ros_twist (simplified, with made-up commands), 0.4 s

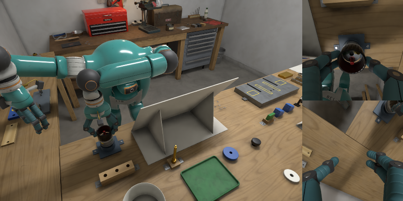R 433 -364 202, 0 0 -100, 74 68 0, 59, tips 0 -39 146, 12 38 147, -12 37 147. L 453 -155 102, 1 0 -100, 0 -100 0, 49, tips 0 33 145, 12 -33 146, -12 -34 146. Base. Camera 930 -119 603, -74 25 -62, 33 94 -1

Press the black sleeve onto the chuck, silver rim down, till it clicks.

right_twist: {linear: {x: 0.000, y: 0.000, z: 0.000}, angular: {x: 0.00, y: 0.00, z: 0.00}}
right_gripper: {position: 0.060}
right_thumb: {thumb_x: 0.000, thumb_y: 0.000, thumb_z: 0.000}
right_index: {index_x: 0.000, index_y: 0.000, index_z: 0.000}
right_middle: {middle_x: 0.000, middle_y: 0.000, middle_z: 0.000}
left_twist: {linear: {x: 0.000, y: 0.000, z: -0.049}, angular: {x: 0.00, y: 0.00, z: 0.00}}
left_gripper: {position: 0.034}
left_thumb: {thumb_x: 0.000, thumb_y: 0.000, thumb_z: 0.000}
left_index: {index_x: 0.000, index_y: 0.000, index_z: 0.000}
left_middle: {middle_x: 0.000, middle_y: 0.000, middle_z: 0.000}
cmd_vel: {linear: {x: 0.000, y: 0.000}, angular: {z: 0.000}}
